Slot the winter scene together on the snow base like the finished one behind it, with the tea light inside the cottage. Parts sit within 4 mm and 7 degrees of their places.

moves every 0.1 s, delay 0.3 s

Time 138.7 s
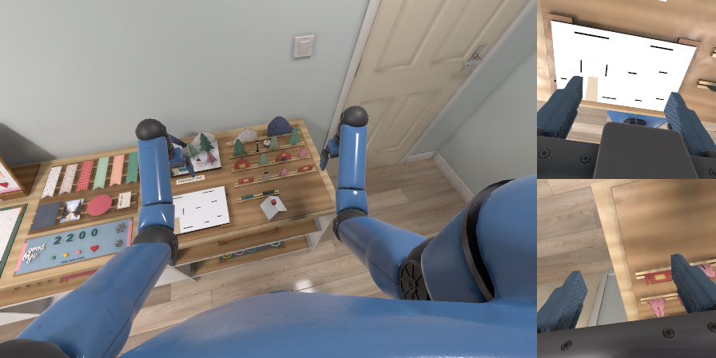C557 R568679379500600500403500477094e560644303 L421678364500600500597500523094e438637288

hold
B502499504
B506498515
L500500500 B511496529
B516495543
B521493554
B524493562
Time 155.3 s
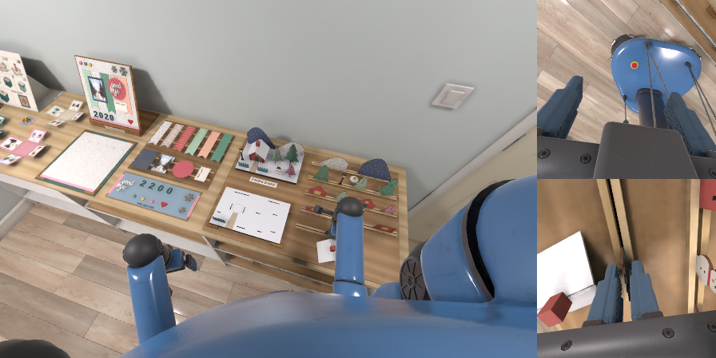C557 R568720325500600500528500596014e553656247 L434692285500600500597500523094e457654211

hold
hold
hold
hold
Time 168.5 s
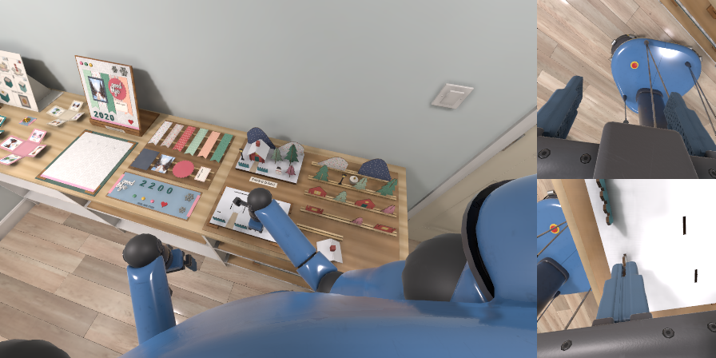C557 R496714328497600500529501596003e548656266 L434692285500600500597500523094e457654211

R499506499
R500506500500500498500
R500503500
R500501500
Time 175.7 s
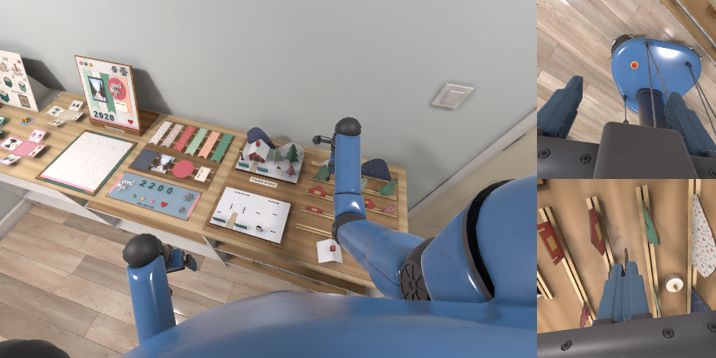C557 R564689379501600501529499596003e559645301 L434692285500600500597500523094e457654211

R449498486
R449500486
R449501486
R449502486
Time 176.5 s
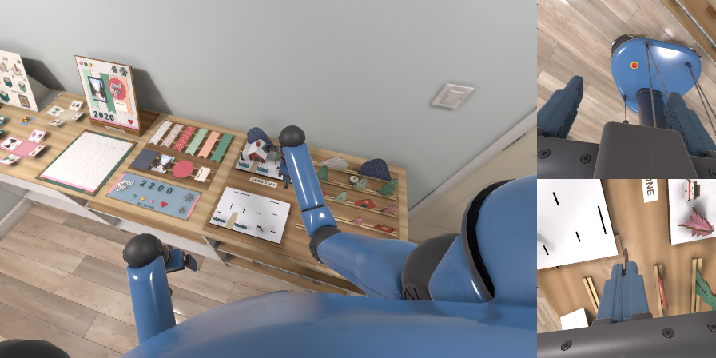C557 R520687366501600500529499596003e544649293 L434692285500600500597500523094e457654211

R450508486
R450509486
R450509487
R450510487
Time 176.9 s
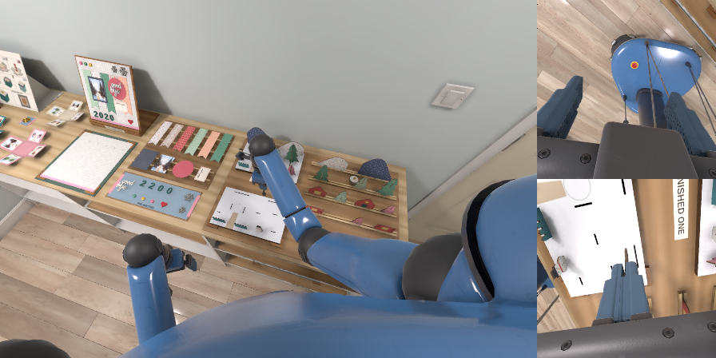C557 R497690360501600500529499596003e536648292 L434692285500600500597500523094e457654211

R451512486
R454513487
R458513488
R465513490
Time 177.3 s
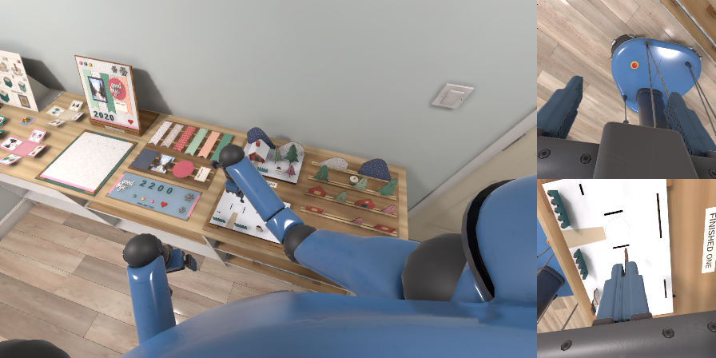C557 R475695353501600500529499596003e527645292 L434692285500600500597500523094e457654211

R473512493500500500500
R483511496
R491509497
hold
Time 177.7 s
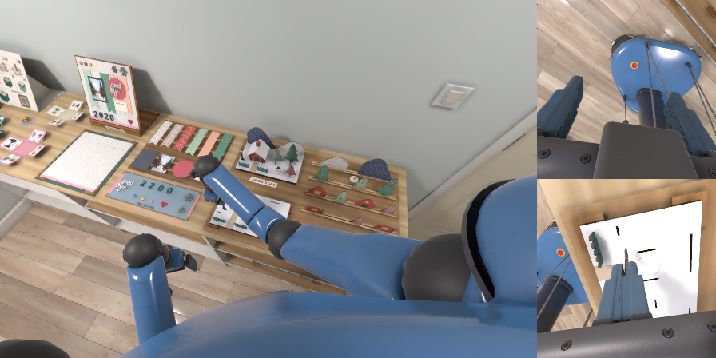C557 R458701348501600500529499596003e517640294 L434692285500600500597500523094e457654211

R500501500
hold
hold
R497501501500499502500
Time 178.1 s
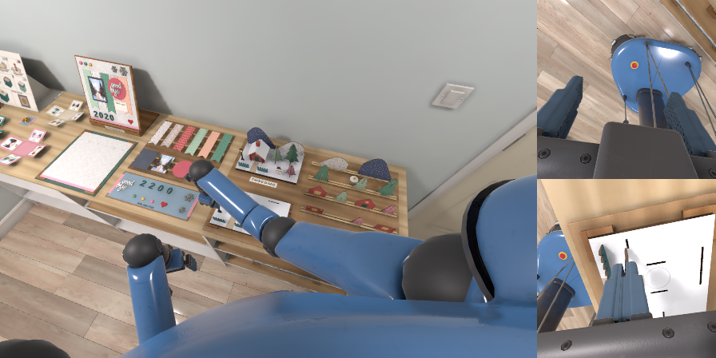C557 R454704347501600500529499596003e513637294 L434692285500600500597500523094e457654211

R494502503500499504500
R496503503
R498504502
R500503501
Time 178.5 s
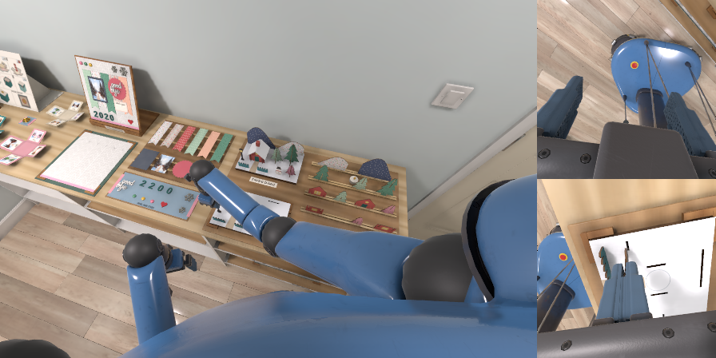C557 R453704348499600500528500596003e513637295 L434692285500600500597500523094e457654211

R500502501
R501502503
R501502504
R501502504
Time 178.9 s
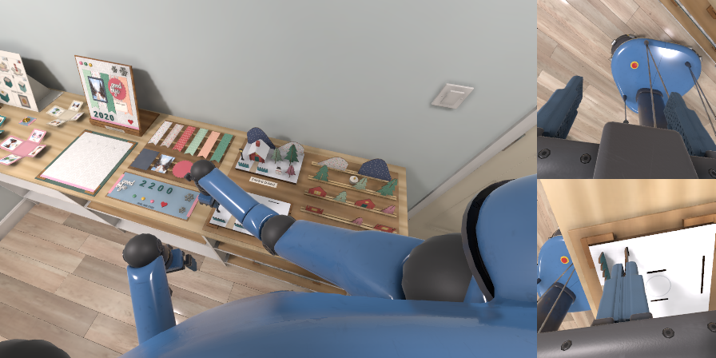C557 R452706349497600500528501596003e513637296 L434692285500600500597500523094e457654211

R501501503
R500502501501500499500
R498504499501500498500
R498506499501500497500
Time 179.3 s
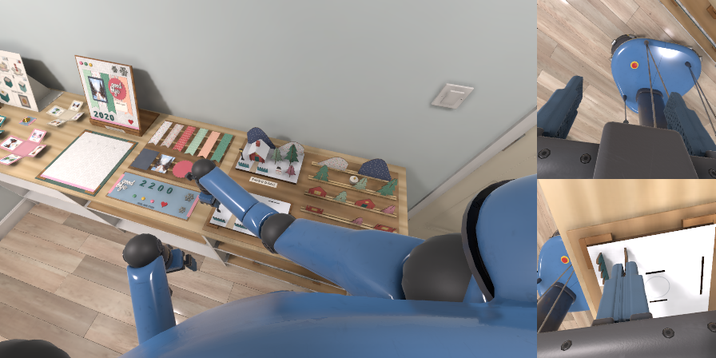C557 R453706349497600499528502596003e513636296 L434692285500600500597500523094e457654211

R499505499500500498500
R499503500
hold
hold
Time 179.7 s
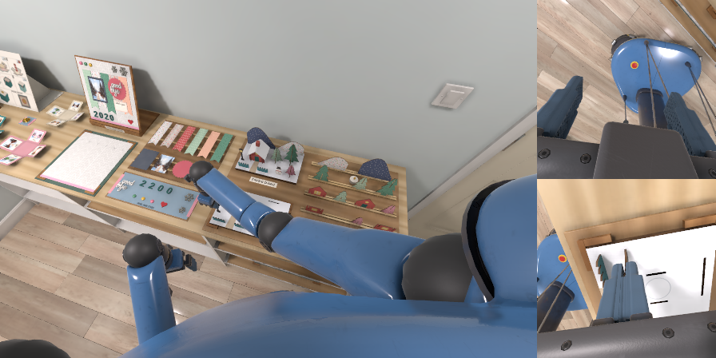C557 R452708349500600500528500596003e511635297 L434692285500600500597500523094e457654211

hold
R500500500500500500515
hold
hold
hold
